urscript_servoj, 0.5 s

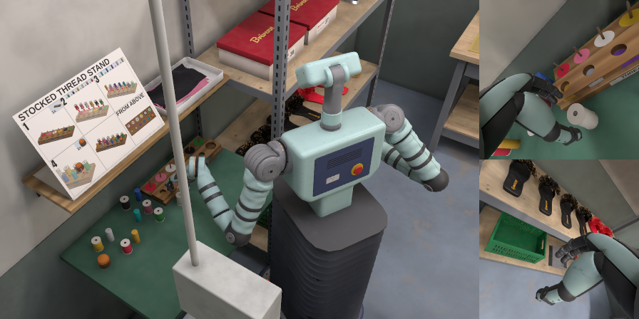R joints -38 30 -5 136 28 -62 34, 222 -300 9, 0 0 -100, 100 1 0, 55, tips 13 5 105, 18 73 105, 3 73 106. L joints -6 19 20 126 38 -109 68, 343 446 84, 0 -1 -100, -71 -70 1, 54, tips 13 -6 105, 18 -73 105, 3 -73 106. Torso joints 285. Base. Camera -938 770 1544, 64 -30 -71, -44 -90 -2
servoj([-0.6634, 0.5186, -0.0943, 2.3795, 0.4917, -1.0742, 0.5971]) # right
rq_move(80) # right
set_thumb([0.013, 0.005, 0.105]) # right
set_index([0.018, 0.073, 0.105]) # right
set_middle([0.003, 0.073, 0.106]) # right
servoj([-0.0965, 0.3295, 0.3509, 2.1959, 0.6690, -1.9024, 1.1821]) # left
rq_move(84) # left
set_thumb([0.013, -0.006, 0.105]) # left
set_index([0.018, -0.073, 0.105]) # left
set_middle([0.003, -0.073, 0.106]) # left
set_torso([0.285])
set_base([0.000, 0.000, 0.0000])

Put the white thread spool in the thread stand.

rq_move(79) # right
set_index([0.018, 0.074, 0.105]) # right
set_middle([0.003, 0.074, 0.106]) # right
servoj([-0.1084, 0.3291, 0.3297, 2.1707, 0.6342, -1.8504, 1.1741]) # left
rq_move(101) # left
set_thumb([0.013, -0.009, 0.105]) # left
set_index([0.018, -0.070, 0.105]) # left
set_middle([0.003, -0.071, 0.106]) # left
set_base([0.000, 0.000, -0.0004])
